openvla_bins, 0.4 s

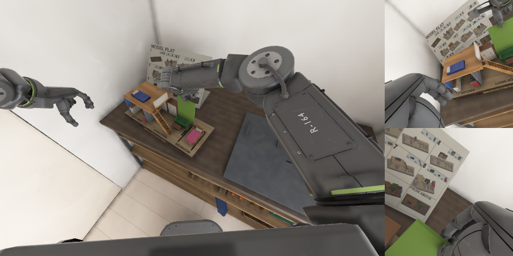R -27 -134 666, -4 54 84, 63 -64 44, 0, tips 13 32 104, 21 43 105, 5 45 105, -8 36 47, -18 35 43. L -332 -42 426, 0 61 79, -11 78 -61, 60, tips 13 -3 105, 20 -75 105, 5 -75 105, -8 -33 56, -18 -33 50. Base. Camera 640, 0 -61 -79

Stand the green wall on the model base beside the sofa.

128 129 130 128 128 128 0 128 128 128 128 128 128 128 128 128 128 128 128 128 128 128 128 128 128 128 128 128 190 128 128 128 128 128 128 128 128 128 128 128 128 128 128 128 128 128 128
